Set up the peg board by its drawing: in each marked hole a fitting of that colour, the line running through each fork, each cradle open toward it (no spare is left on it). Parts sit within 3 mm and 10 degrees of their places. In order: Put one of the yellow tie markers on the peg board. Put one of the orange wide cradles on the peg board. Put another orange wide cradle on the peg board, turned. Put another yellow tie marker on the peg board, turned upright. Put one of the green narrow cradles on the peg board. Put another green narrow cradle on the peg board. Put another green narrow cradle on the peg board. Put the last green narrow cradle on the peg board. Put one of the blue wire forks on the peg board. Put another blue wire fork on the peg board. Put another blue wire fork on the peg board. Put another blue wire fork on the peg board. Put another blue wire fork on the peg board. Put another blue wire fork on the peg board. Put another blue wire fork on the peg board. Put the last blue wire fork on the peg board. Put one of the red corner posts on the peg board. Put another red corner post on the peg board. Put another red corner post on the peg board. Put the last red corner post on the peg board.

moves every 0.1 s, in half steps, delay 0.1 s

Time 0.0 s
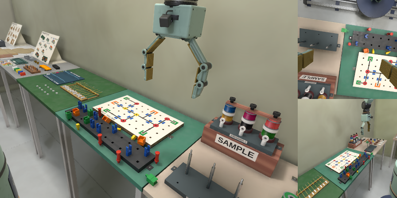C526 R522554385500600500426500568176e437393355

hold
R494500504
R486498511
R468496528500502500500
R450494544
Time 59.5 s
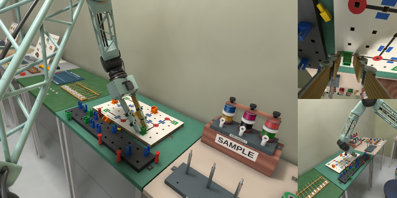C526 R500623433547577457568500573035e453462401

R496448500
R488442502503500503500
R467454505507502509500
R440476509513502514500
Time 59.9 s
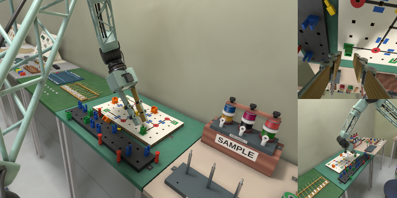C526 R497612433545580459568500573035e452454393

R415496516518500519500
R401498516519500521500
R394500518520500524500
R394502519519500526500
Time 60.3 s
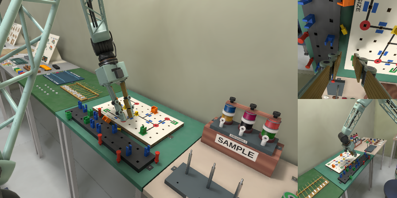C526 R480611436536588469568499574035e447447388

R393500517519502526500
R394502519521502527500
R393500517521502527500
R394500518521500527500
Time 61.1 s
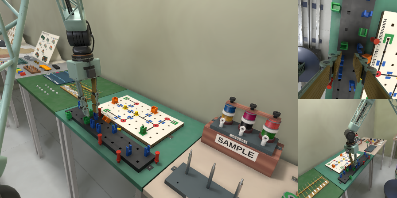C526 R435611443506600497568498573035e435435372

R480502507507500514500
R493500501503500508500
R500506500
R500516500
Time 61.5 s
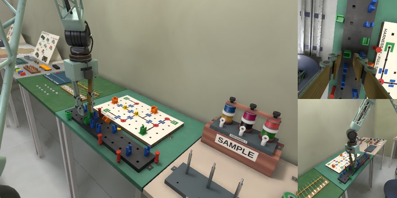C526 R433611444501600500568499573035e436434371

R500532500
R500544500
R500542500
R500528500
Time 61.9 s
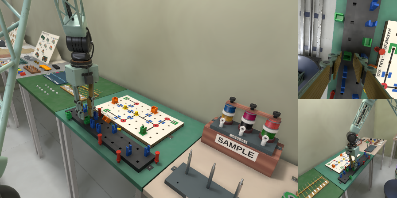C526 R433620444500600499568500573035e436438377

R500512500
hold
hold
hold
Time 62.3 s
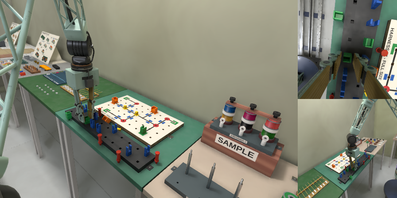C526 R433621444500600500568500573035e436439378

R500500500500500500478
hold
hold
hold
hold
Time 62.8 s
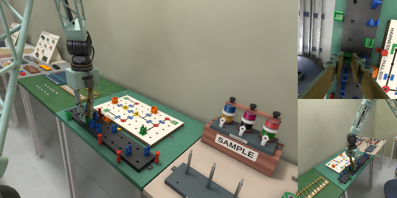C526 R433621444500600500568500573023e436439378

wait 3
R500484500
R500466500
R501436498
R500422500
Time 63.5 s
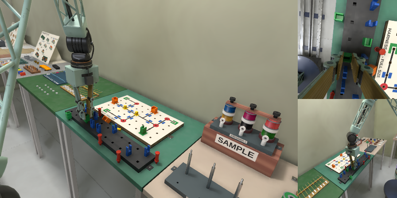C526 R433614444500600500568500573023e436435373

R501430498
R500456500
R499482502
R501494503
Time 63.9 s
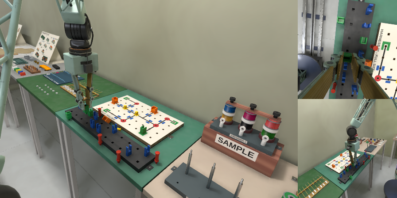C526 R433604444500600500568500573023e437430366

R504502511500492500500
R511500520500482500500
R522500540500472500500
R532502557500466500500
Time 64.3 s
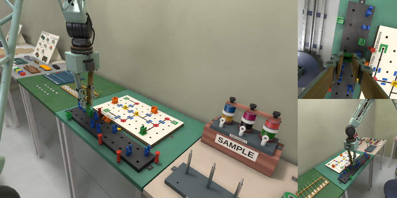C526 R434604447500600500562500579023e437431367

R537502566500464500500
R538502569503462499500
R539500571504462500500
R537500570503462499500
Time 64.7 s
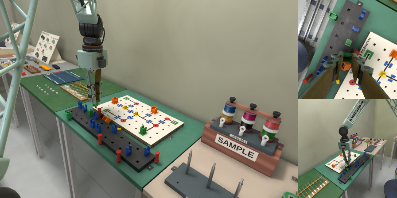C526 R443604463499600499535501594023e442438377

R539500571503460499500
R540502569503460499500
R539500571504462500500
R537502570504462500500
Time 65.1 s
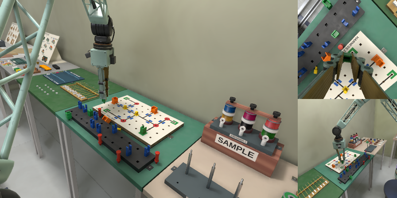C526 R450604476499600498510502599023e446444384

R538500569503462497500
R537502570503462497500
R537500570503462499500
R539502571503462499500
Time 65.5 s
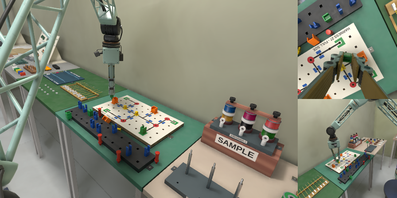C526 R458604490500600499482501598023e450452392

R539502571504462500500
R539502571504462500500
R539500571504462500500
R537504570503462499500
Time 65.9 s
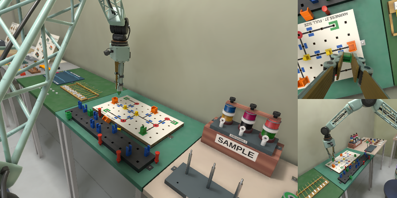C526 R466604505499600499455501589023e455463401

R536514568503462499500
R534528563503462499500
R527546549504470500500
R516558533505478498500
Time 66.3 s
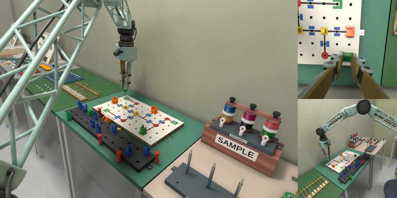C526 R474609520499600498431501572023e460480413

R506552516505488498500
R501534503
R499514497
hold
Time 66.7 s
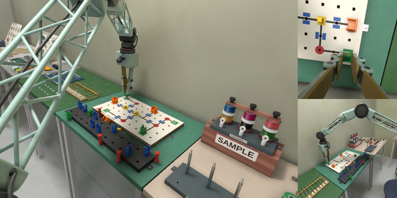C526 R475616522500600500427500568023e460484415

hold
hold
R500502500
R500508500
R501510503
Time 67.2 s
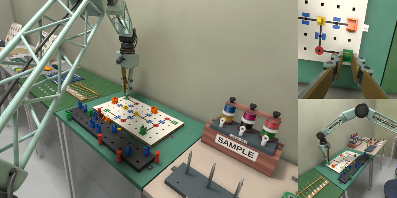C526 R475617521500600500427500568023e460483415

R501512503
R500512500
R500514500
R500514500
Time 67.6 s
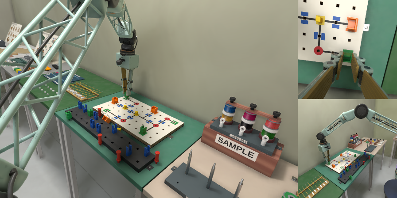C526 R475619522500600500427500568023e460485416

R500516500
R500518500
R500520500
hold
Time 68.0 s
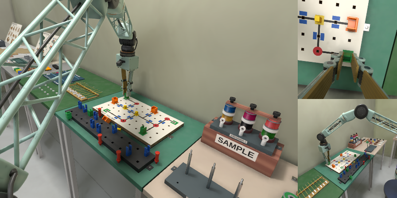C526 R475621522500600500427500568023e460485416

R500506500
R500500500
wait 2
R500500500500500500510
R500500500500500500509
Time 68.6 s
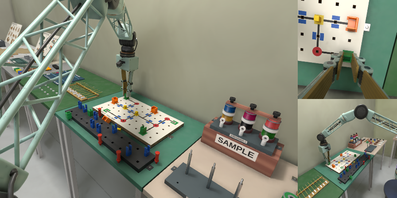C526 R475621522500600500427500568023e460485416

hold
hold
hold
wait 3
R490486489
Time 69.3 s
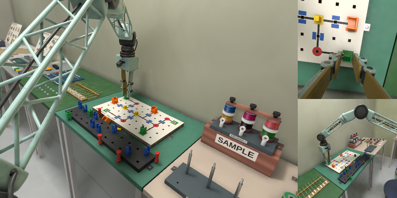C526 R475621522500600500427500568032e460485416

R475470476
R454450456
R438446443
R426460429
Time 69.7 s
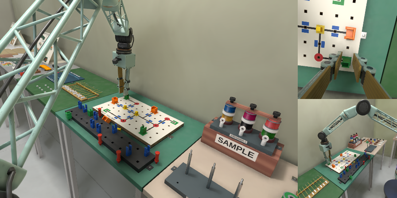C526 R466613513500600501427499568032e455473409

R424480428
R422498427
R423498425
R421500425
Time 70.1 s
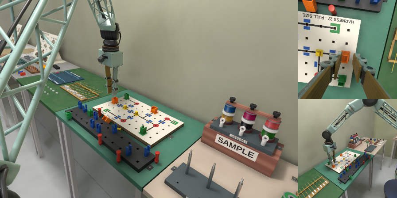C526 R452611500501600502427499568032e448462401

R421500425495502502500
R421500427
R423500425
R423500425497500501500
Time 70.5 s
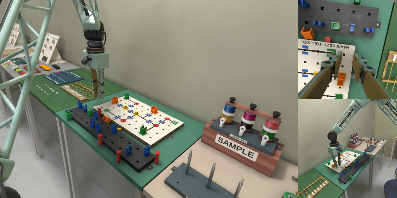C526 R436611485501600501428500569032e439453393

R423500425
R423500425
R422500427
R424504430
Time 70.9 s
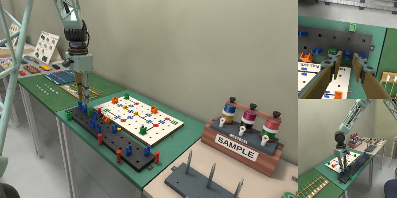C526 R420611469501600502428500569032e430445384

R430506435497502503500
R447506451
R466506468
R485504485
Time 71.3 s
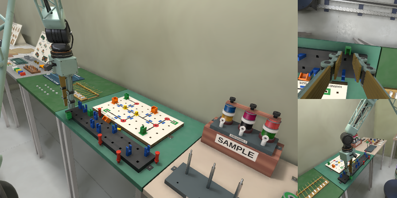C526 R407612456501600501428500570032e421440377

hold
hold
hold
R499514502
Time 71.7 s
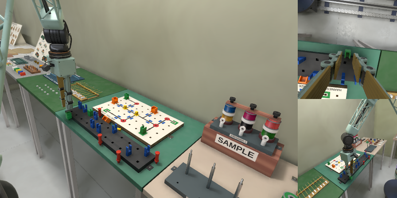C526 R406612455500600500428500570032e421440377

R499530502500498500500
R499544502
R500544500
R500536500
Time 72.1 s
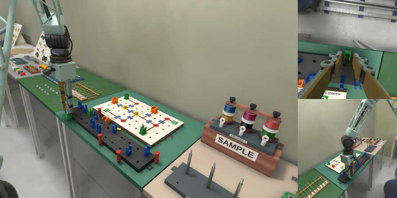C526 R406619456500600500428500569032e421443381

R500522500
R501508498
hold
R500500500
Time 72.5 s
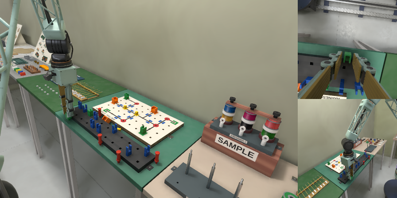C526 R406623455500600500428500569032e420445384

hold
R500500500500500500477
hold
hold
hold
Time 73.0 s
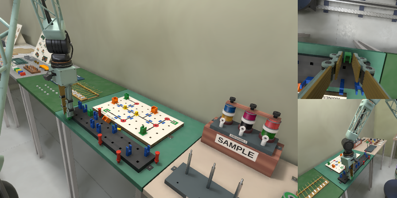C526 R406623456500600500428500569023e420445383

hold
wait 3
R500484500
R500466500
R500436500
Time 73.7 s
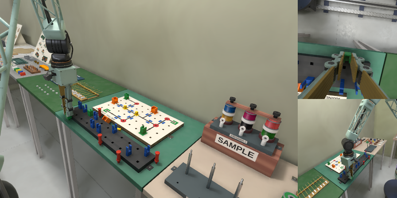C526 R406621456500600500428500569019e420444382

R503418503498504499500
R513422506498516499500
R523446512497528501500
R532476516497534501500
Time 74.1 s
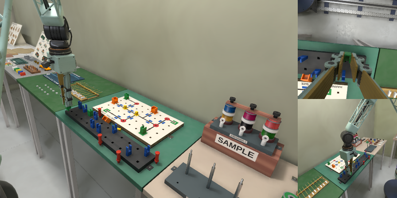C526 R408606456500600501433500574019e423437374

R536492518500536500500
R539502521501538498500
R539500521501538498500
R540500519500536500500
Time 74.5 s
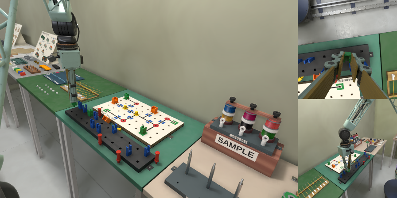C526 R414604460500600500452500588019e427438375

R540500519500536500500
R539500521501536498500
R539502521501536498500
R540502519501536498500
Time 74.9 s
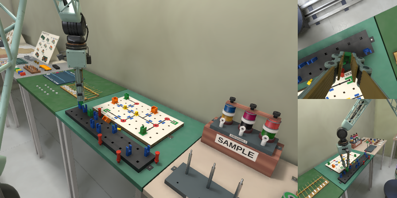C526 R422603464499600499477501597019e431439378

R540500519501538498500
R540498519501538498500
R538500518501536498500
R538500518503536499500
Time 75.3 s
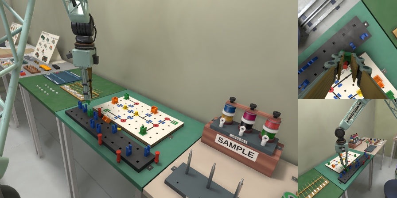C526 R431604468500600499505501600019e436441380

R539500521503536499500
R539500521500536500500
R540502519500536500500
R540502519501538498500
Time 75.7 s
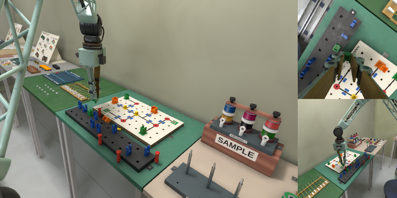C526 R439604472499600500531501595019e440443382

R538502518501538498500
R538512518501536498500
R536526518501534498500
R527544514501530498500
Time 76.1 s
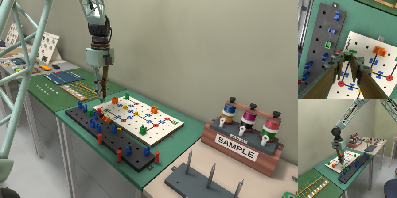C526 R447605476500600499556501583019e445445385

R516558509501522498500
R507550503
R502532501503504499500
R500512500
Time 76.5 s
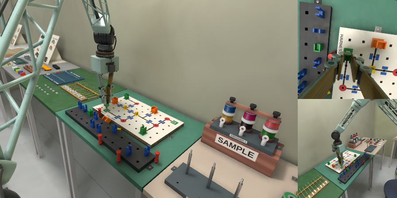C526 R451615478500600499568501573019e447451391

R500504500
hold
hold
R500502500
R500506500
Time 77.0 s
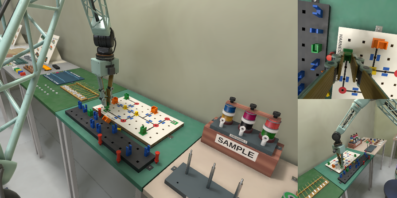C526 R451617478500600500569500573019e447452392

R500510500
R500512500
R500512500
R500512500
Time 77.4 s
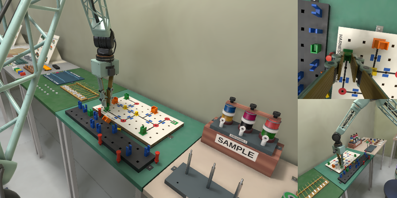C526 R451618478500600500569500573019e447453393

R500514500
R500516500
R500518500
R500518500
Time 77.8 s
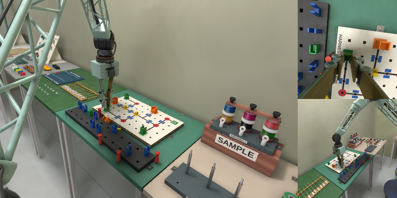C526 R451620478500600500569500573019e447454394

hold
R500504500
R500500500
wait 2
R500500500500500500510
